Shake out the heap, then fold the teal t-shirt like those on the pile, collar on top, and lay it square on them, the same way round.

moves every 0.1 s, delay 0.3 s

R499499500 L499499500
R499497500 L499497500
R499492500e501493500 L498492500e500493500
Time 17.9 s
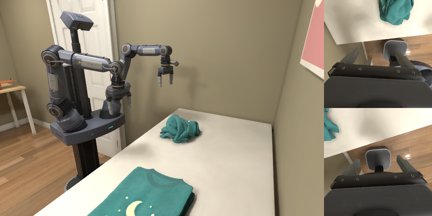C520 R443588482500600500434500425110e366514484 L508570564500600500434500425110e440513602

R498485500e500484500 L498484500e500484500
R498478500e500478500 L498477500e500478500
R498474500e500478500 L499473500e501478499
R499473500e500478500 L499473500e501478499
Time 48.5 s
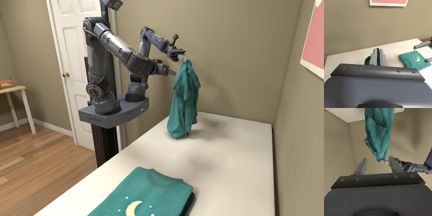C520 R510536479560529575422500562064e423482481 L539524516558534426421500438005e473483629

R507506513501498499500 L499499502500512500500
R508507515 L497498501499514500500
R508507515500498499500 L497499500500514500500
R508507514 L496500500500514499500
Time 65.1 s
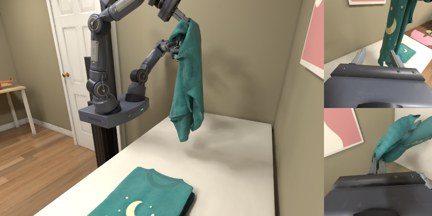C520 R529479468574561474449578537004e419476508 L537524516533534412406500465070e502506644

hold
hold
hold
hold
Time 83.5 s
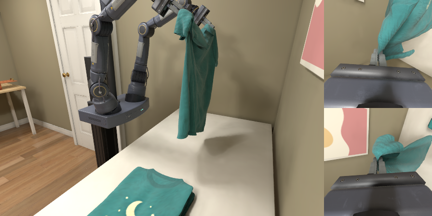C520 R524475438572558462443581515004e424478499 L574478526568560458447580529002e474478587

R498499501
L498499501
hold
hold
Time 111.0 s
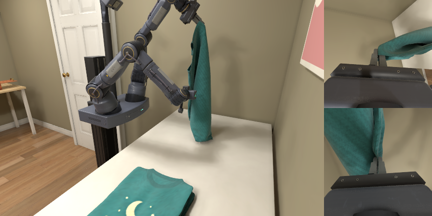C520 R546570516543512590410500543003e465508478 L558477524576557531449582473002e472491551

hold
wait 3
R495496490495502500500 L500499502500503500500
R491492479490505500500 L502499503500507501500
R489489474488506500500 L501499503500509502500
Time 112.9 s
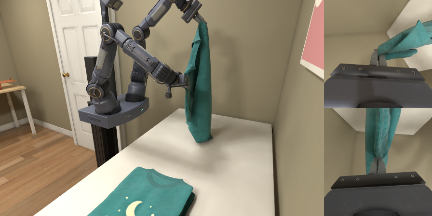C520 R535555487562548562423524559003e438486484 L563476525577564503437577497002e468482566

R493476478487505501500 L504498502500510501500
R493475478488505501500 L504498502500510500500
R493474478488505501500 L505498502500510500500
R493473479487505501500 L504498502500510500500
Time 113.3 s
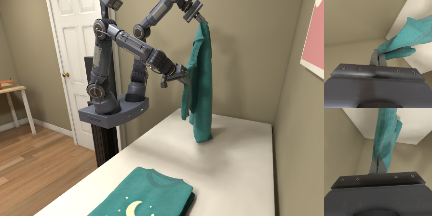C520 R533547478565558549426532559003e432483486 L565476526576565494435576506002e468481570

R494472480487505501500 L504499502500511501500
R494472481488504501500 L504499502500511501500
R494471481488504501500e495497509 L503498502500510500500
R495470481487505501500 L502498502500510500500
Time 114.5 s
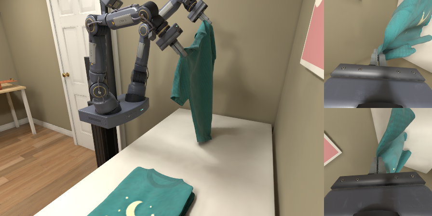C520 R526512454567575499435558549003e421478496 L570476527565567464442574532002e476479583

R496459491491504500500
R497461491491504500500 L500499503
R497464492491503499500
R497468493491503499500 L500499502
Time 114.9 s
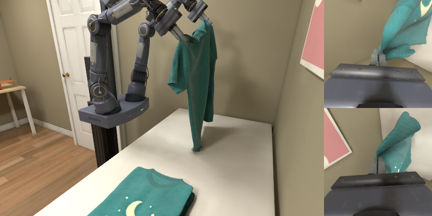C520 R525497449567573486438565544003e423478498 L570476527565567464442575533002e475479583

R497472494491503499500
R498481496491503500500
R498486497492503500500
R498492499494502499500
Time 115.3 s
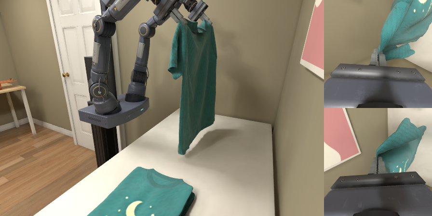C520 R524480446565570472440571538003e430479499 L571476528565567464442575532002e476479583

hold
L498499501
hold
hold
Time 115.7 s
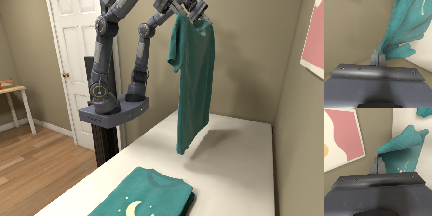C520 R523475444565567463442574533003e430479501 L571476528565567464442575532002e476479583

hold
hold
hold
hold
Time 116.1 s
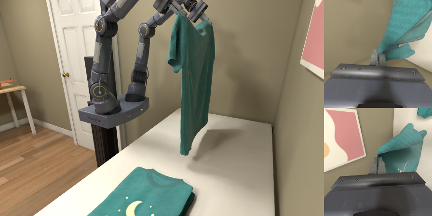C520 R523475444565567463442574533003e430479501 L571475528565567464442575532002e476479583

hold
hold
hold
R498499500 L498499500
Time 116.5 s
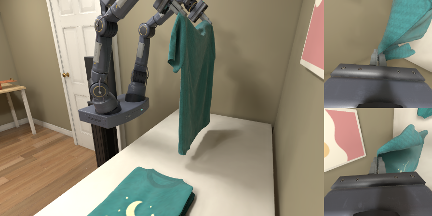C520 R523475444565567463442574533003e430479501 L570475528565567464442575532002e476479583

hold
hold
hold
hold
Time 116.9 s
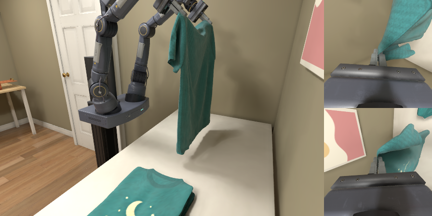C520 R523475444565567463442574533003e430479500 L570475528565567464442575532002e476479583

hold
hold
hold
hold
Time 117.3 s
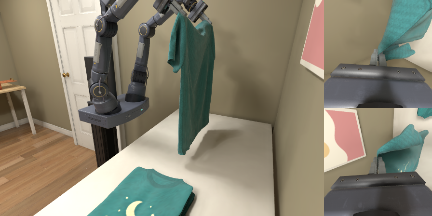C520 R523475444565567463442574533003e430479500 L570475528565567464442575532002e476479583

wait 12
R506500497496499501500 L493501503497498503500
R514502492491497502500 L488502504494495505500
R519503490489495502500 L485502505493494507500
R518502490488495502500 L484502504493493507500
R518501491488495502500 L484502503493493507500
R518501492488495502500 L484502503493493507500
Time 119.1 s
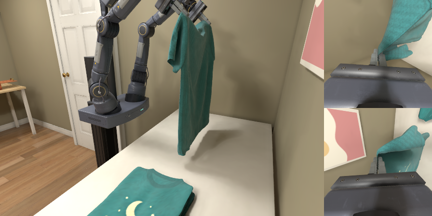C520 R527476442564565460439575525003e434481500 L568476529564568463437573526002e473478585

R517501492489495502500 L484502502493494507500
R517502492489495502500 L484502502493494507500
R518502492488496501500 L484502501493493507500
R518502493488496501500 L483502500493493507500
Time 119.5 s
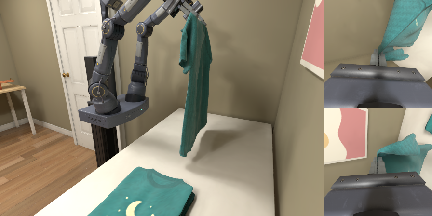C520 R534477438565561455436576510003e439483499 L562477530561570462429569513002e471477588

R518502495489495502500 L483502499493493507500
R519502495489495502500 L483502499493493507500
R519502496488495502500 L483503498493494506500
R518502497488495502500 L483502497493494506500
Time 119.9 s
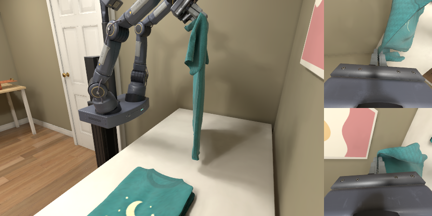C520 R543479434567555449433574491003e446486498 L555479530557572460421561498002e467476593

R518501498489496502500 L483502497493493507500
R518501498489496501500 L483502496493493507500e492500501
R518502498489495502500 L483503494493493506500e492500502
R517502499488495502500 L483502493493493506500e494500503
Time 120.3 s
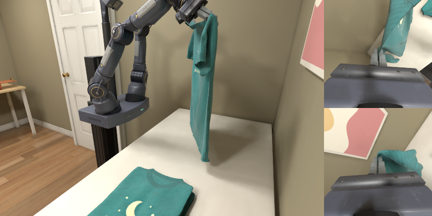C520 R552480432569548446432568474003e452490497 L549480529554573458416552484002e464476596

R518502500488495502500 L484502494493493507500e495499504
R518502501489495502500 L484502494493494507500e495499503
R518502501489495502500 L484502492493494507500
R518502502488495502500 L483502491493493507500
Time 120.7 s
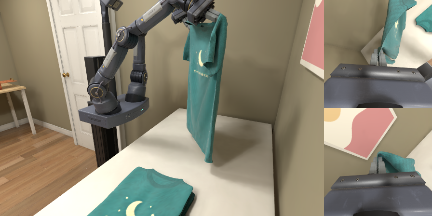C520 R559481431571542443432562461003e456493496 L543481526551574457414543472002e461476597

R517502503488496501500 L483502491493493506500
R516502503489496501500 L484502491493494506500
R510500503493497501500 L490501495495496504500
hold
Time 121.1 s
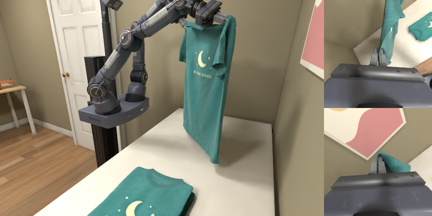C520 R567482432573536442433552447003e461497495 L537482523548575454414531460002e459476598

hold
L498498501
hold
hold
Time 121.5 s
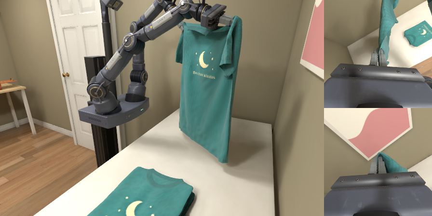C520 R572483432575531442434545439003e464500495 L533483520546574452415523453002e458476599

hold
B500500501
B501502507
B503504518
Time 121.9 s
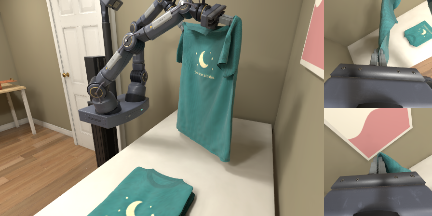C520 R572483433575531442434545439003e464500495 L533483520546574452415523453002e458476599

B506507532
B508510544
B510514556
B511516566
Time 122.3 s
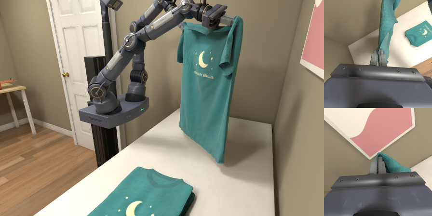C520 R576483436577531444436545438003e466500497 L534483523548574453416523451002e458476600

B512518572
B512519577
B512518576
B512518577
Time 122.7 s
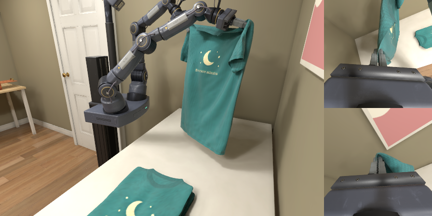C520 R603483470585531458448545427003e487500512 L547483548555574462426523436002e457476612

B512517572
B511516567
B510514560
B509512551
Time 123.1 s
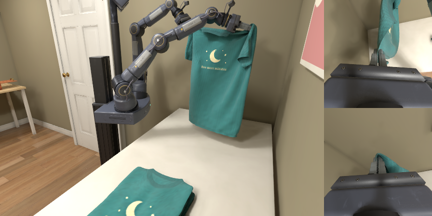C520 R627483519593531478465545418003e504500533 L554483582562574476442523422002e453476624

B507509537
B504506524
B502503512
hold
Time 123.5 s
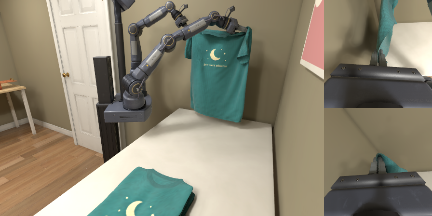C520 R637483557595531494480545413003e513500549 L555483607565574486456522413002e448476631

hold
hold
hold
hold
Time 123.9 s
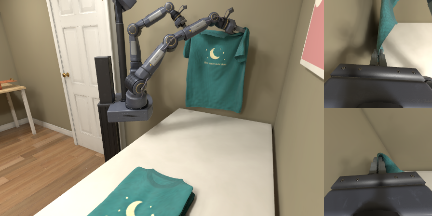C520 R638483564595531497482545412003e514500551 L555483612566574488459523412002e448476632

hold
hold
hold
hold
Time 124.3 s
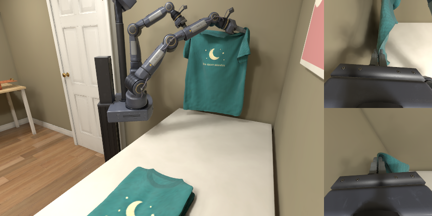C520 R638483564595531497482545412003e514500551 L555483612566574488459523412002e448476632

hold
hold
hold
hold
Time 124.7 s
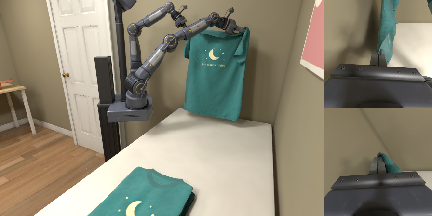C520 R638483564595531497482545412003e514500551 L555483612566574488459523412002e448476632

hold
hold
hold
hold
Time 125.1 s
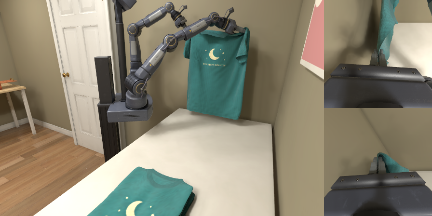C520 R638483564595531497482545412003e514500551 L555483612566574488459523412002e448476632

hold
hold
hold
hold
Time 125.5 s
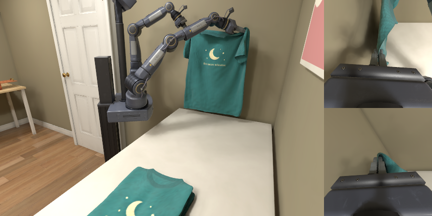C520 R638483564595531497482545412003e514500551 L555483612566574488459523412002e448476632

hold
hold
hold
hold
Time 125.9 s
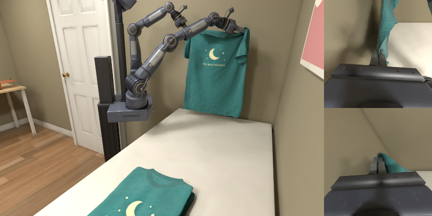C520 R638483564595531497482545412003e514500551 L555483612566574488459523412002e448476632

hold
hold
hold
hold
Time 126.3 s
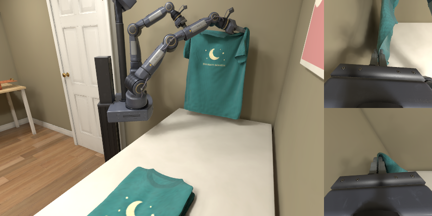C520 R638483564595531497482545412003e514500551 L555483612566574488459523412002e448476632

hold
hold
hold
hold
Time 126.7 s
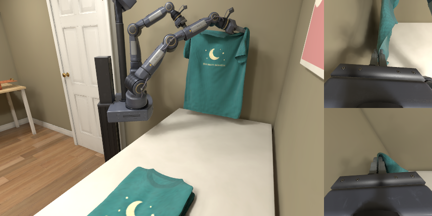C520 R638483564595531497482545412003e514500551 L555483612566574488459523412002e448476632

hold
hold
hold
hold
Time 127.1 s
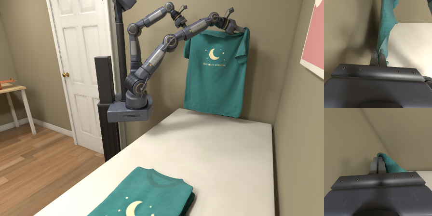C520 R638483564595531497482545412003e514500551 L555483612566574488459523412002e448476632

hold
hold
hold
hold
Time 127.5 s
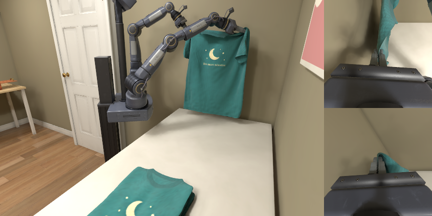C520 R638483564595531497482545412003e514500551 L555483612566574488459523412002e448476632

hold
hold
hold
R495510495500500502500 L494510494500500502500
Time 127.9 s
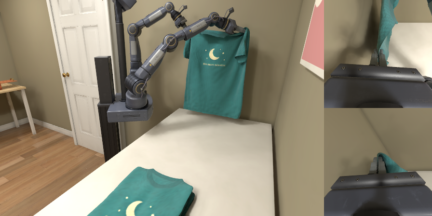C520 R638483564595531497482545412003e514500551 L555483612566574488459523412002e448476632

R491521490500499505500 L490521489501499504500
R488526487500499507500 L488526486501499504500
R488525486500500507500 L488525485501499504500
R489526484499500507500 L488526483500500505500
